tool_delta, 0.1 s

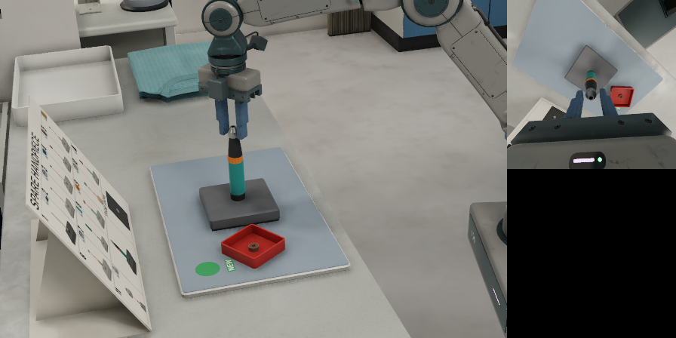R -73 667 1429, 1 100 -1, 82 -1 -58, 31. Base. Camera 852, -2 47 88, 100 5 0

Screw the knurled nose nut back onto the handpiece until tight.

R500501501500500439500
